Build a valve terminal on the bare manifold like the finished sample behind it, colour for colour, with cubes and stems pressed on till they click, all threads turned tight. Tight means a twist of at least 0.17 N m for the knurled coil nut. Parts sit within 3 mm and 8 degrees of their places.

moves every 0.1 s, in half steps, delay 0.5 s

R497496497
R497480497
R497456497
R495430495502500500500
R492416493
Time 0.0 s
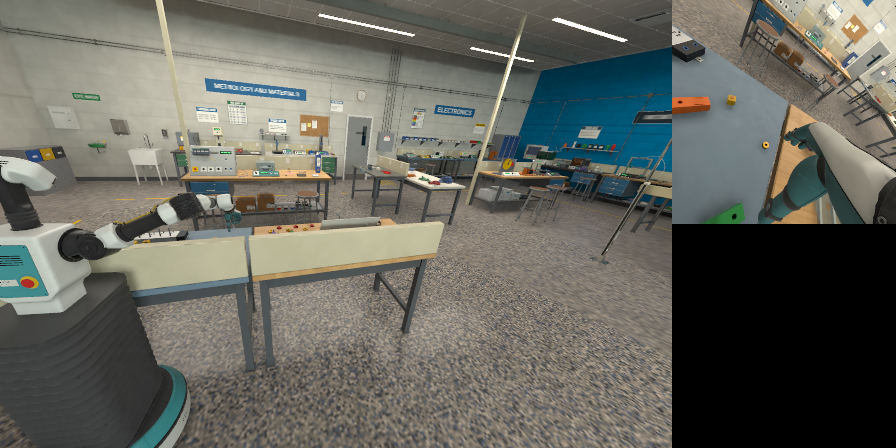C524 R345650565500600500484500599096t515488623i521606624m504606625r487607622l472604602e352582462

R485410489506504501500
R474410483513506501500
R460416476519508502500
R449422470523510503500
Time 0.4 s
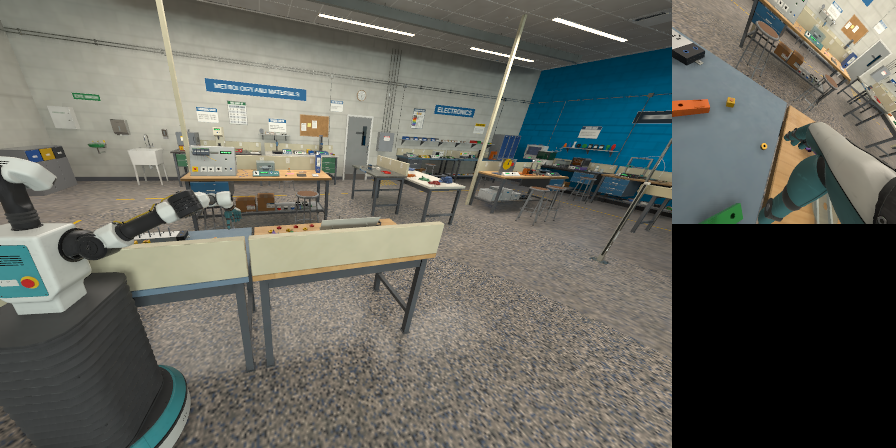C524 R345645565500600500484500599096t515488623i521606624m504606625r487607622l472604602e350580462

R440428466528512504500
R436434467531514502500
R434440469531514502500
R433442471531514502500
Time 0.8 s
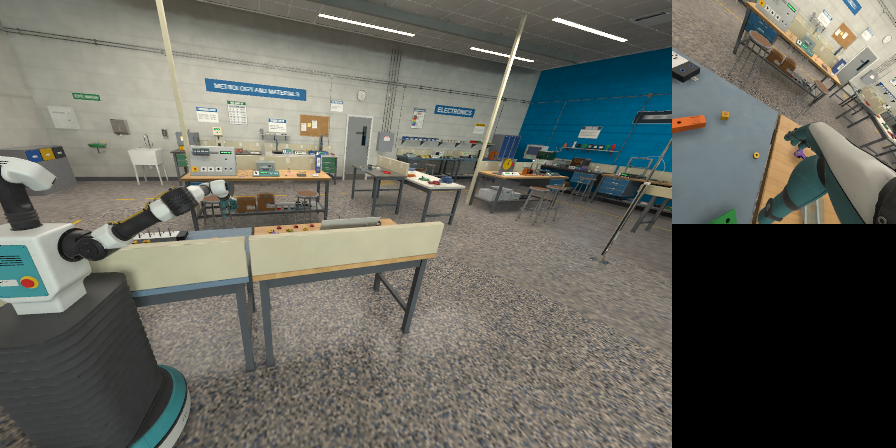C524 R342627563499600506487494599096t515488623i521606624m504606625r487607622l472604602e350575456

R441448474527510500500
R455460479518508498500
R471476488510504500500
R487488495504502499500
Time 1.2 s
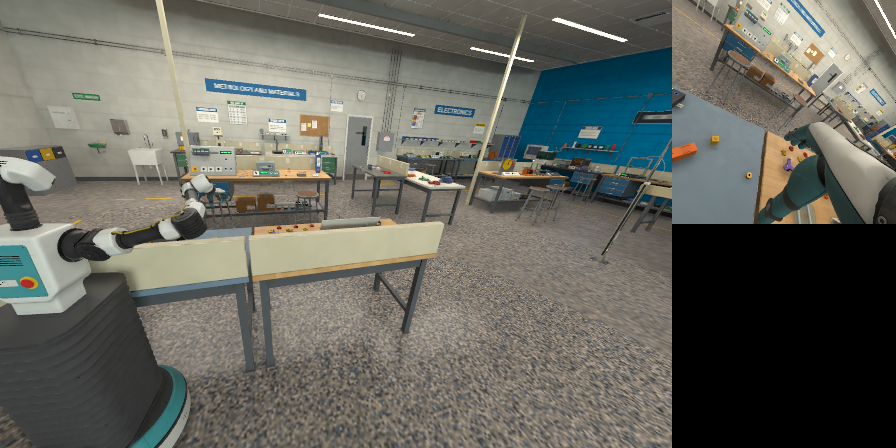C524 R330613557499596527496473596096t515488623i521606624m504606625r487607622l472604602e360594448

R494496501
hold
hold
hold
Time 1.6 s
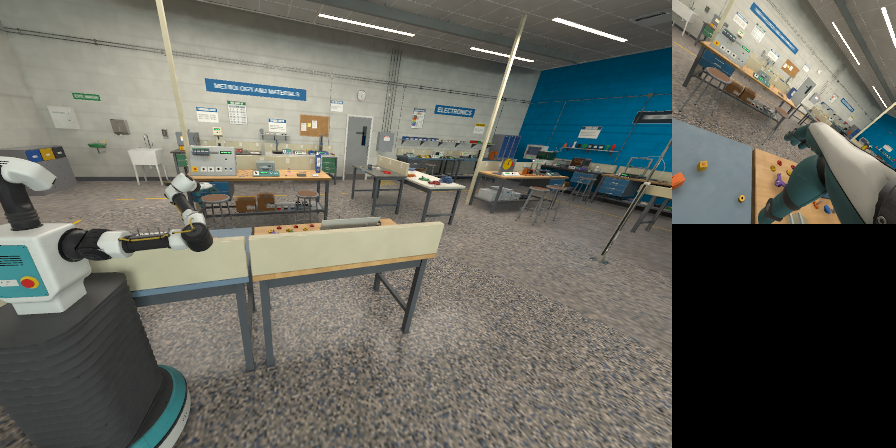C524 R320603552502590543503457590096t515488623i521606624m504606625r487607622l472604602e361612454

hold
B500499498
B498498493
B497495485
B495493477
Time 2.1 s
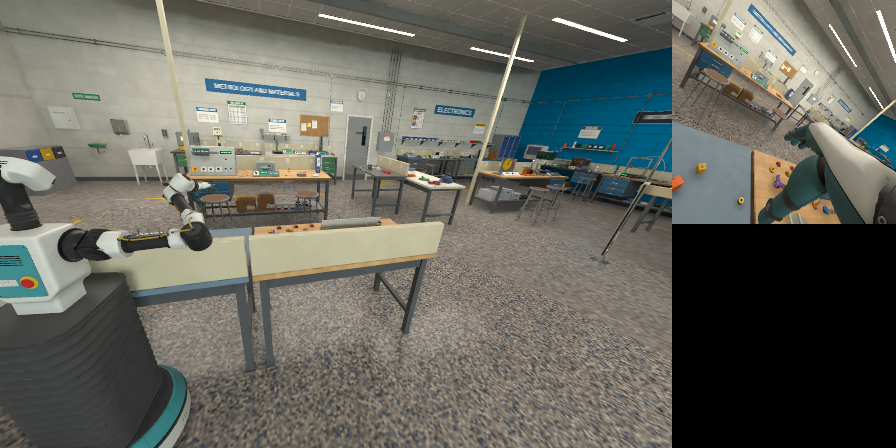C524 R319603552502590544503456590096t515488623i521606624m504606625r487607622l472604602e362611453

B494490470
B492488464
B490486456
B489484450
B488482444
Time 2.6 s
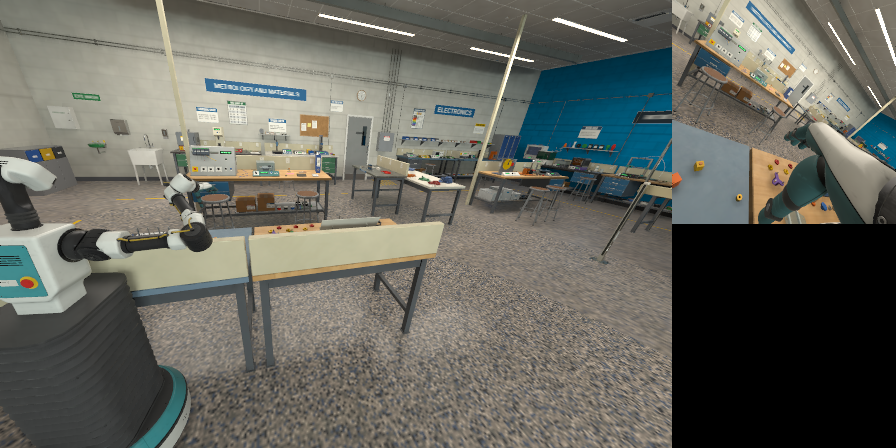C524 R323603550503590543505457590096t515488623i521606624m504606625r487607622l472604602e363611450

B486481440
B484479434
B484478429
B483477425
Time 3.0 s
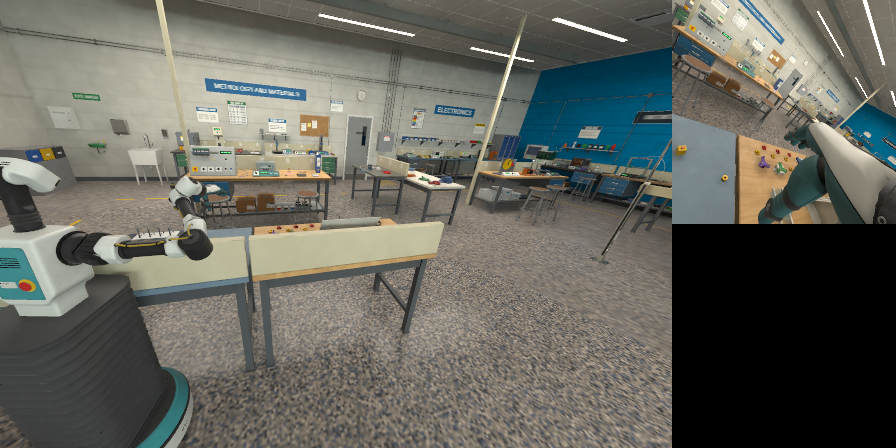C524 R342603538507590543515457589096t515488623i521606624m504606625r487607622l472604602e371611434

B482476423
B482475420
B482475419
B480474416
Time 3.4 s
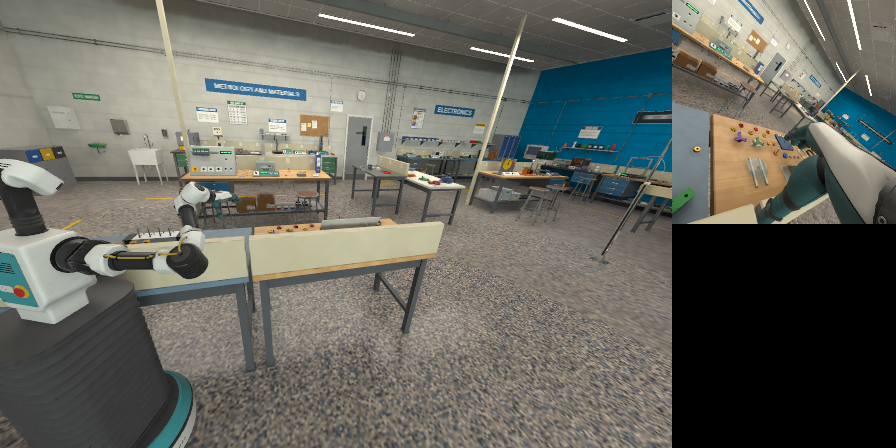C524 R371603512515590541531457585096t515488623i521606624m504606625r487607622l472604602e380611404

B480474416
B480474416
B481474417
B481475418
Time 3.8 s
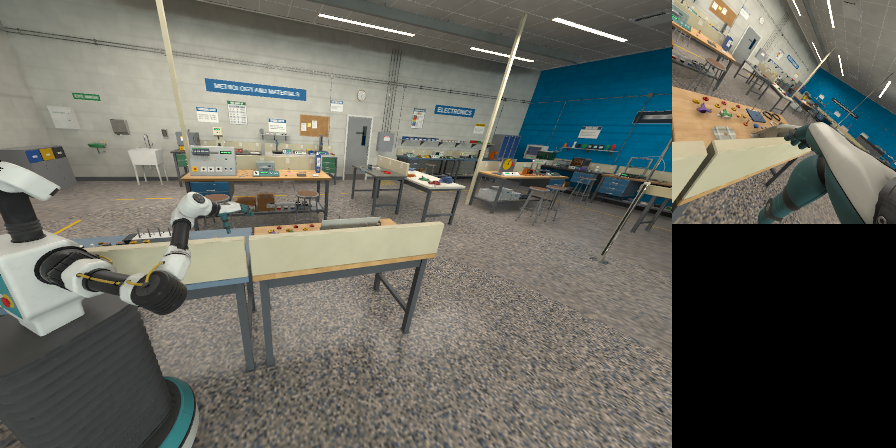C524 R399603472524590536549456575096t515488623i521606624m504606625r487607622l472604602e384611365

B482475420
B483476425
B484477428
B484479432
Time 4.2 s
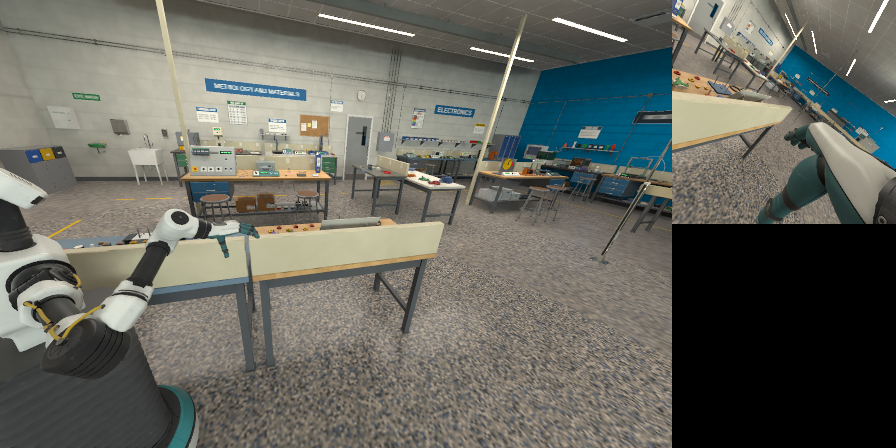C524 R419603422532590529567456560096t515488623i521606624m504606625r487607622l472604602e378611323

B485480436
B487482441
B488484447
B490485454
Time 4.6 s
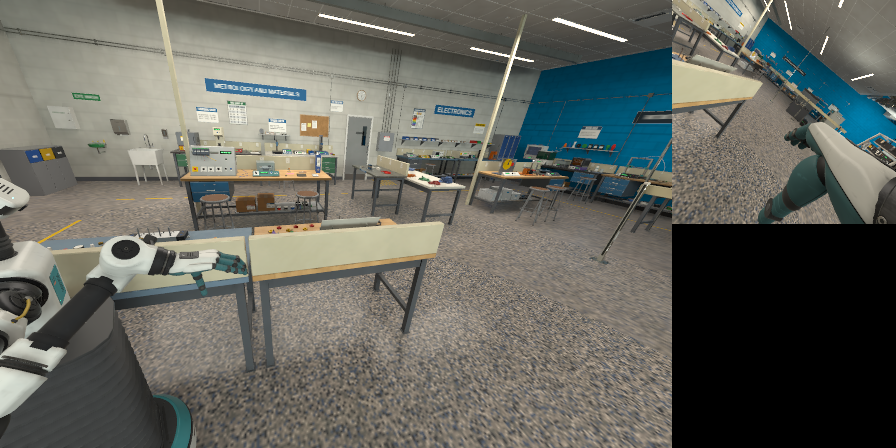C524 R426603372538590521579456543096t515488623i521606624m504606625r487607622l472604602e362610285

B492487460
B493490467
B494492473
B496494481
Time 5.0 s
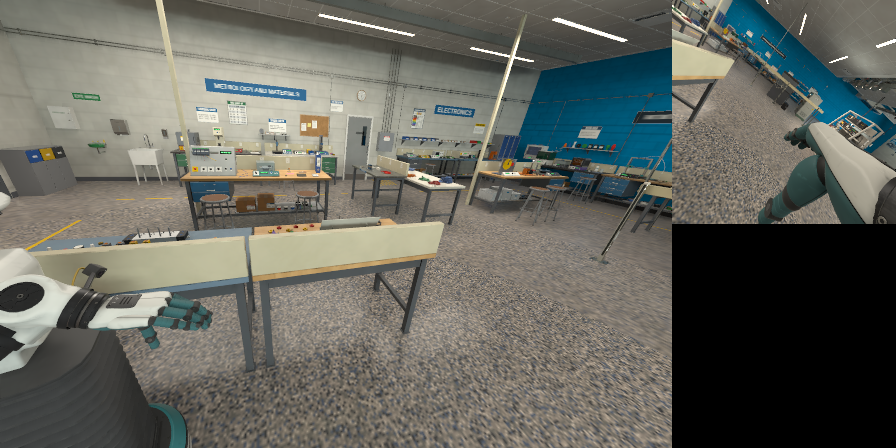C524 R422603330542590513586456526096t515488623i521606624m504606625r487607622l472604602e342610259

B498496489
hold
hold
hold
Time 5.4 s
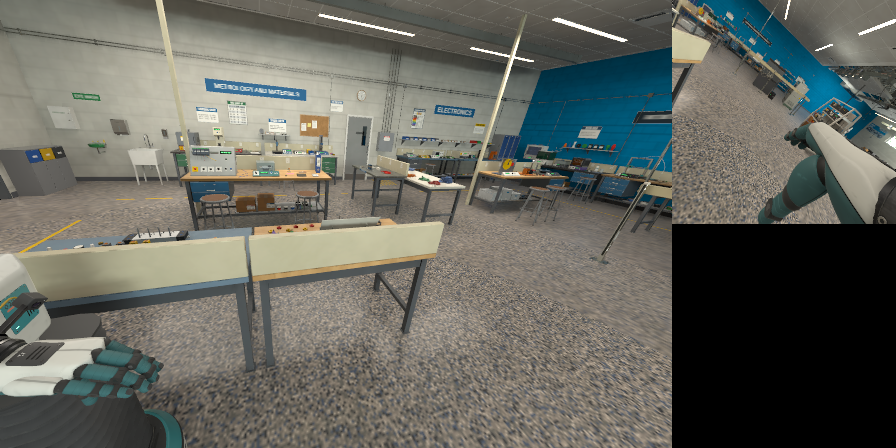C524 R416603305543590508589456515096t515488623i521606624m504606625r487607622l472604602e328610244

hold
hold
hold
hold
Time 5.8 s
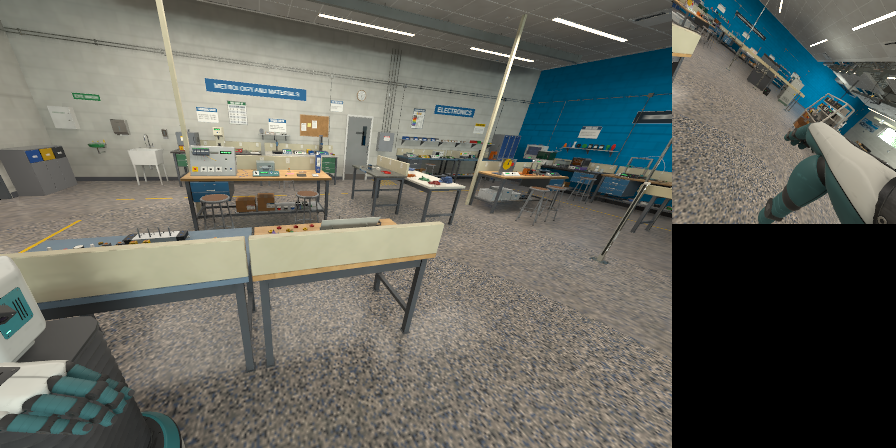C524 R413603297543590506589456512096t515488623i521606624m504606625r487607622l472604602e323610239

hold
hold
hold
hold
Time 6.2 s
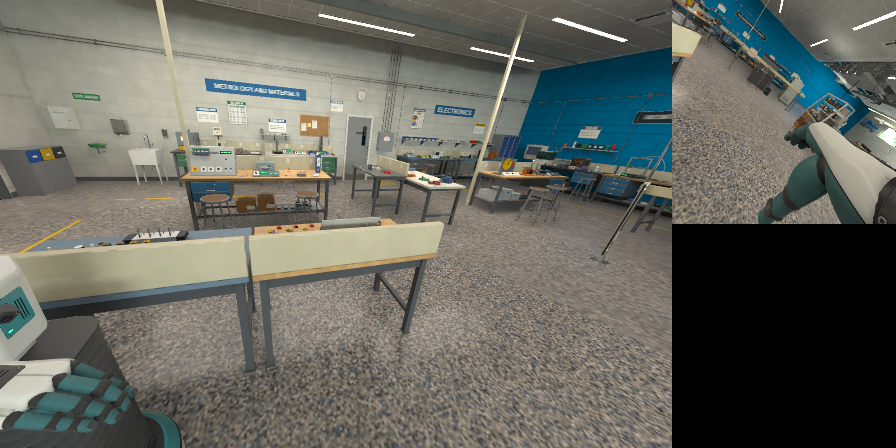C524 R413603298543590506589456512096t515488623i521606624m504606625r487607622l472604602e323610239

hold
B503500500
B506500500
B509500500
B512500500
B515500499
B518500499
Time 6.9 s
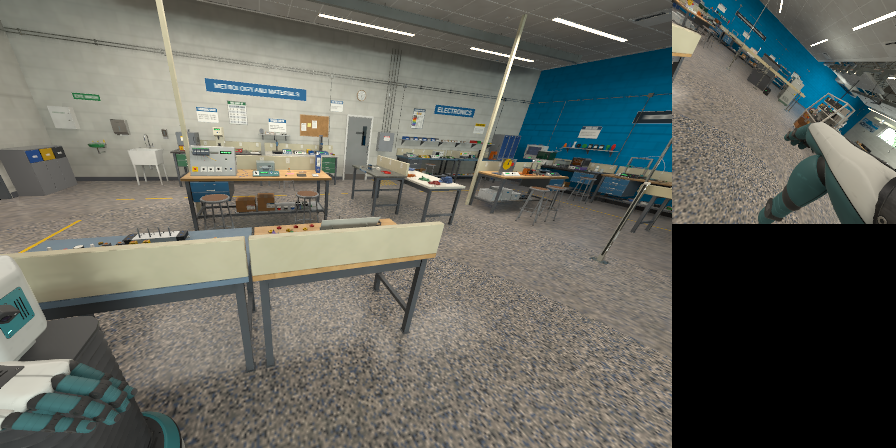C524 R413603298543590506589456512096t515488623i521606624m504606625r487607622l472604602e323610239

B521499499
B524499500
B526500500
B529500499
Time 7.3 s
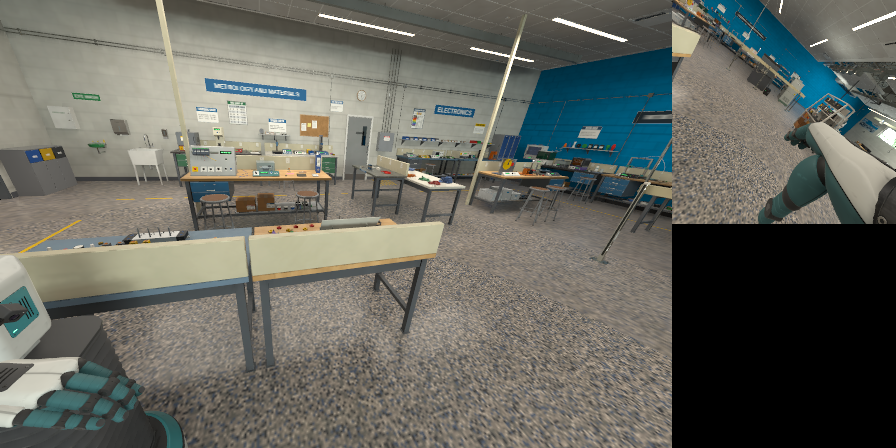C524 R416603299543590506589456512096t515488623i521606624m504606625r487607622l472604602e326610241

B532500499
B534500499
B536499499
B539499499
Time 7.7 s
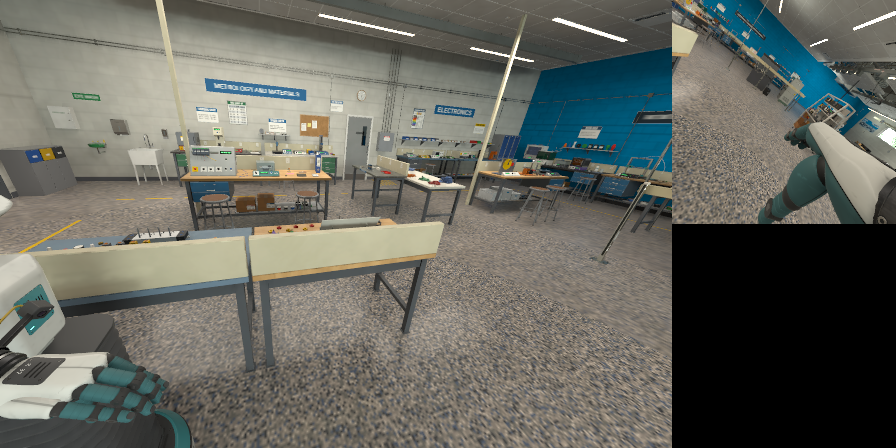C524 R425603301543590506589456512096t515488623i521606624m504606625r487607622l472604602e335611243

B542499499
B543500499
B544500499
B546499499
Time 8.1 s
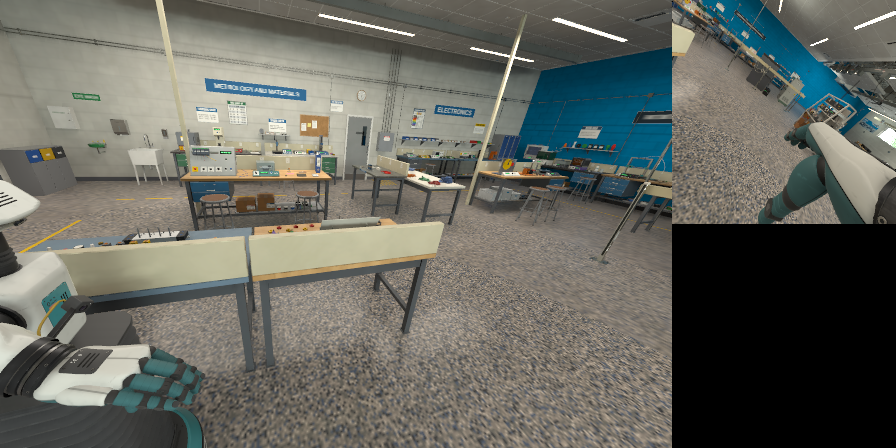C524 R437603305543590506589456512096t515488623i521606624m504606625r487607622l472604602e347610247

B548499498
B550499498
B552499499
B553499499
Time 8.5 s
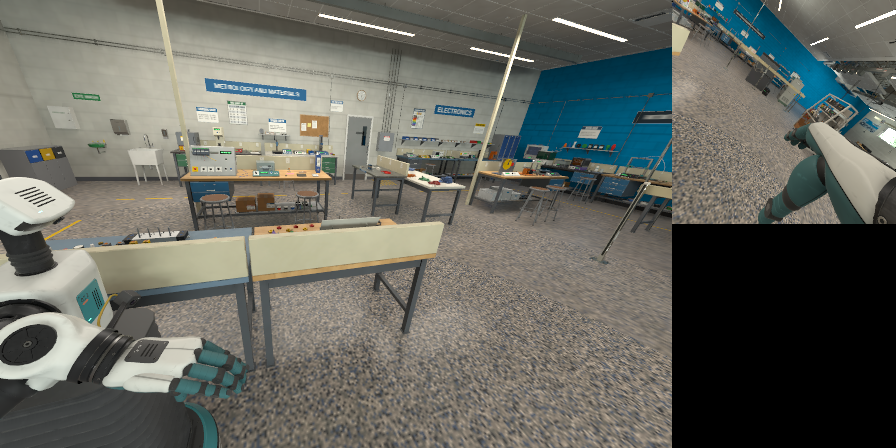C524 R452603309543590506589456511096t515488623i521606624m504606625r487607622l472604602e364611253

B553500499
B554500498
B555499498
B555499498
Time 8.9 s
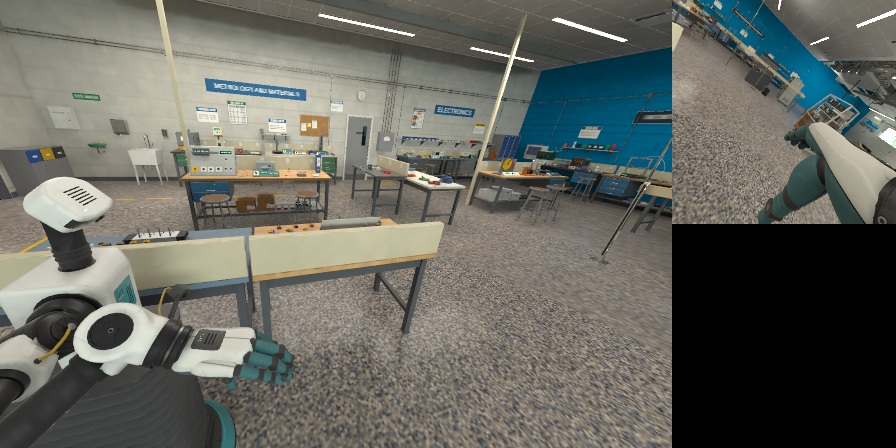C524 R473603315543590505589456511096t515488623i521606624m504606625r487607622l472604602e383611259

B556499499
B556499499
B557499499
B556499498
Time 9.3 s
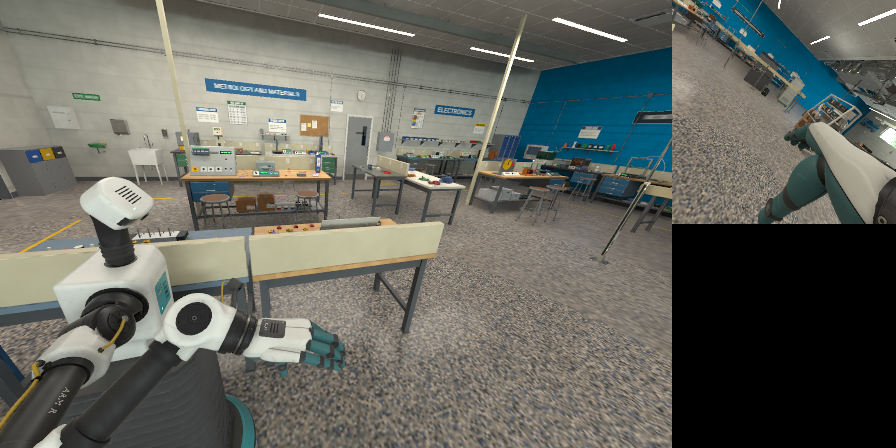C524 R496603322543590505589456510096t515488623i521606624m504606625r487607622l472604602e405610266

B556499498
B555499498
B555500499
B555500499
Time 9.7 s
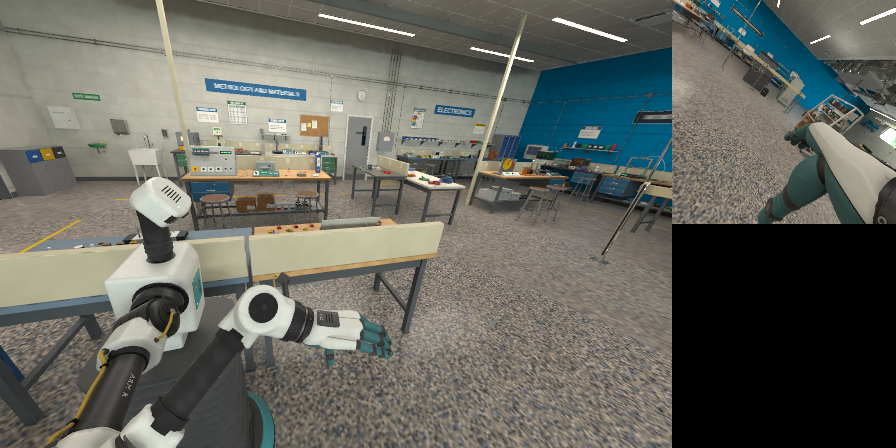C524 R519603329543590505589456510096t515488623i521606624m504606625r487607622l472604602e427611272

B553499499
B552499498
B551499498
B549499499
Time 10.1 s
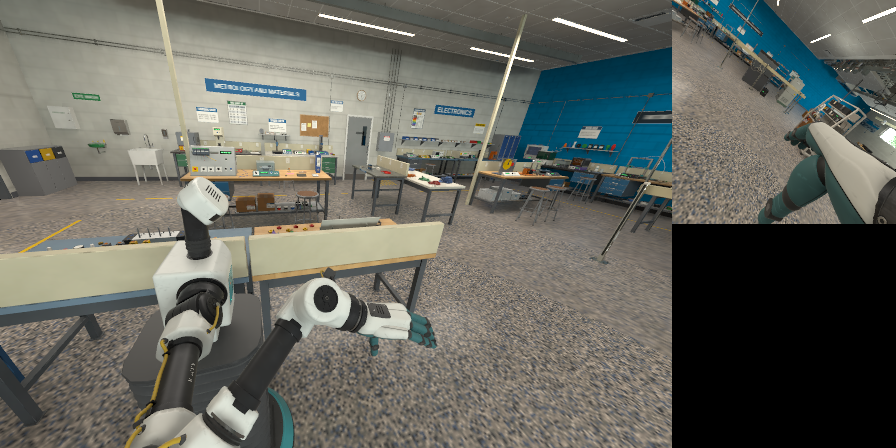C524 R539603334543590505590456510096t515488623i521606624m504606625r487607622l472604602e450610279

B548499499
B546500499
B545500499
B543499499
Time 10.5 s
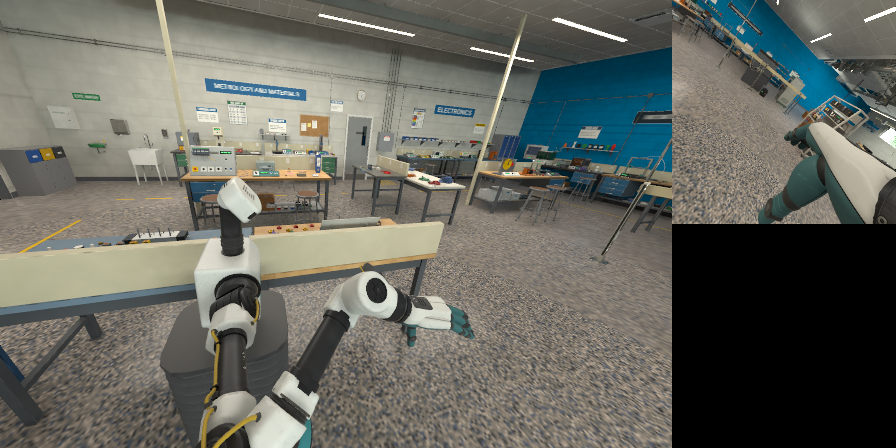C524 R564603341543590504590456509096t515488623i521606624m504606625r487607622l472604602e472610286

B540499499
B537499499
B536500499
B534500499
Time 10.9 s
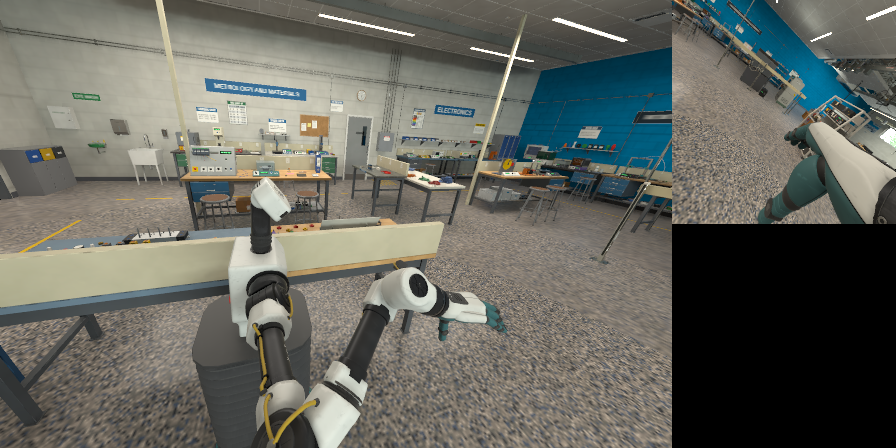C524 R582603346543590504590456509096t515488623i521606624m504606625r487607622l472604602e492610291

B531500499
B529499499
B526499499
B523500499
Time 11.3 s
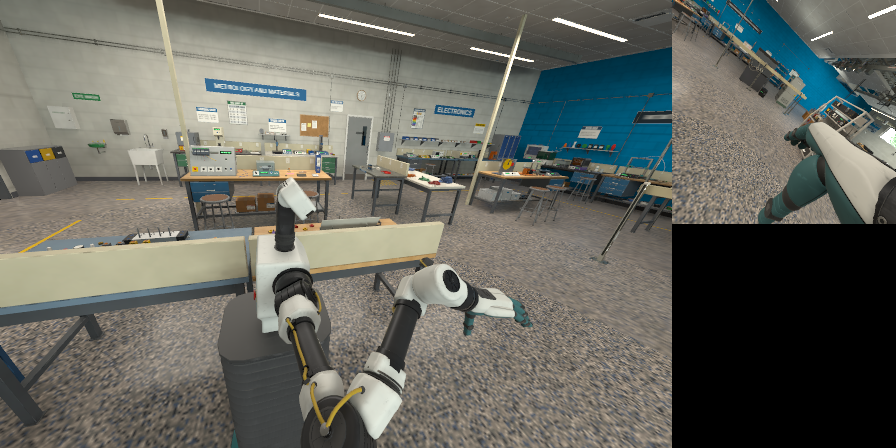C524 R601603351543590504590457509096t515488623i521606624m504606625r487607622l472604602e509611296

B520500499
B517500500
B514500500
B511500500
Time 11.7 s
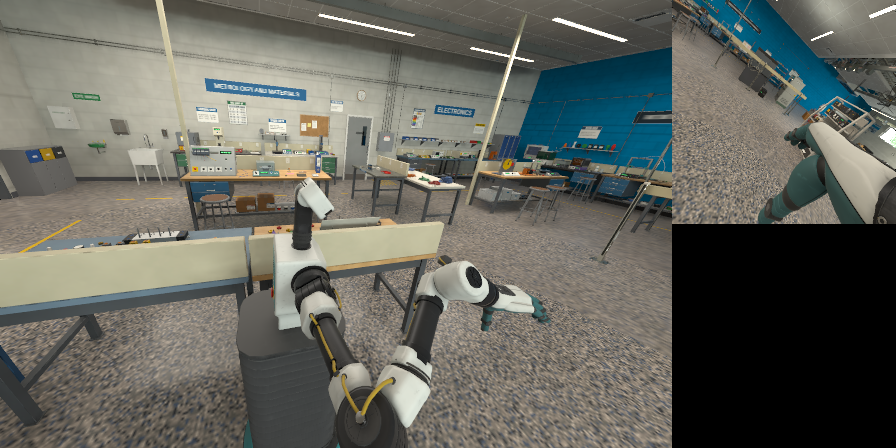C524 R613603354543590504590457508096t515488623i521606624m504606625r487607622l472604602e522610300

B508499500
B505500500
hold
B502500500
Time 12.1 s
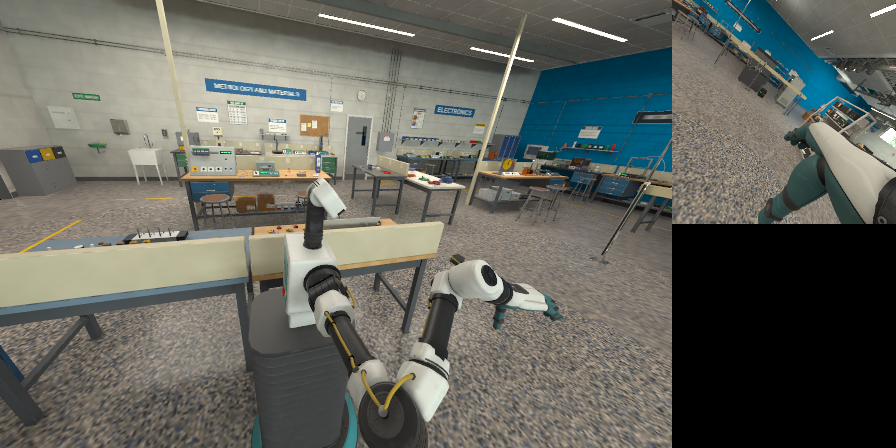C524 R623603357543590504590456508096t515488623i521606624m504606625r487607622l472604602e530610302

B504500500
B507500499
B510500500
B513500500
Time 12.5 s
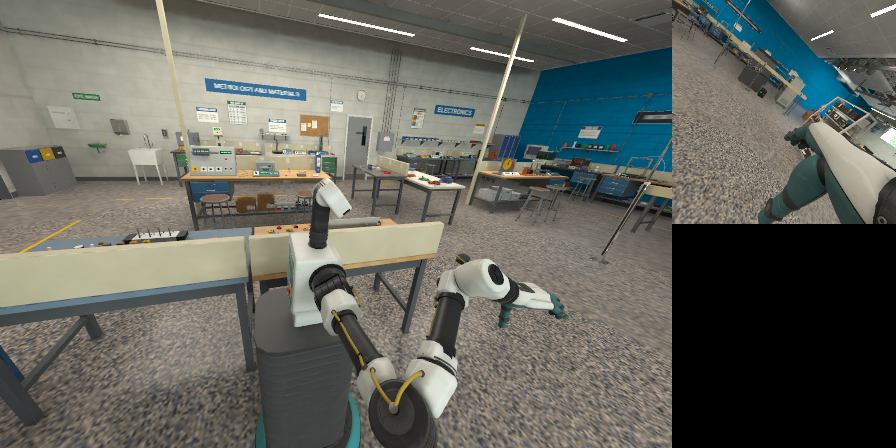C524 R627603358543590504590457508096t515488623i521606624m504606625r487607622l472604602e534611303

B516500500
B519500500
B522500500
B525500500
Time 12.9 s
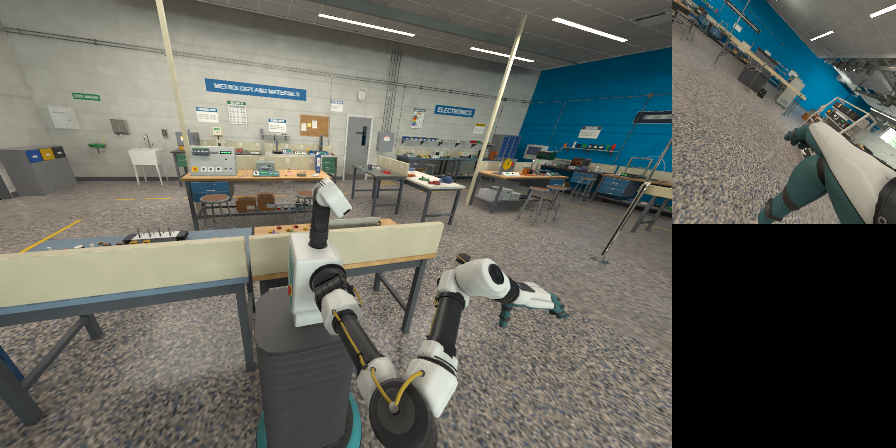C524 R627603358544590504590456508096t515488623i521606624m504606625r487607622l472604602e535610304

B528500500
B530501500
B532501500
B535500500
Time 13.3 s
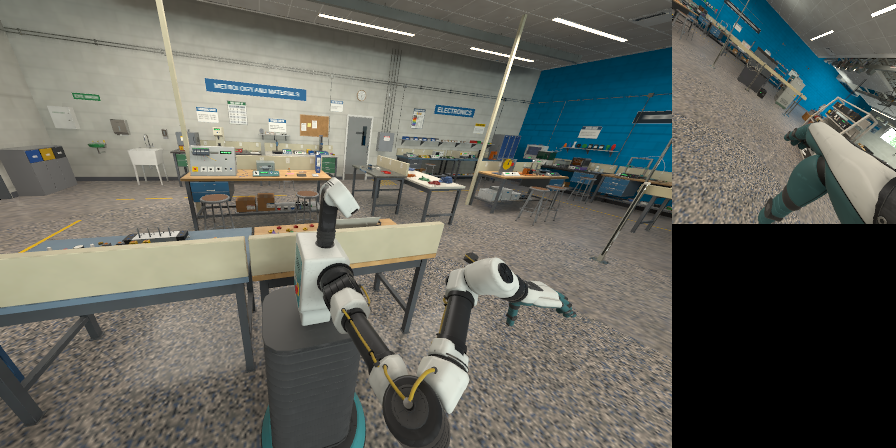C524 R634603360544590504590456508096t515488623i521606624m504606625r487607622l472604602e541610306

B538500499
B540501499
B542501500
B543500500
